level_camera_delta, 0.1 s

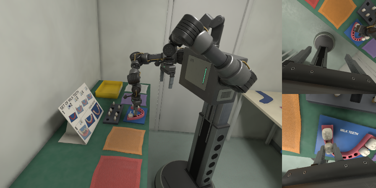R -7 708 1162, 0 100 0, -30 0 95, 25. L 177 375 978, 0 100 0, -33 0 94, 110. Base. Camera 1588, 2 43 90, 100 -6 0

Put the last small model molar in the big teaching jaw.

R501507500504500501475 L500500500
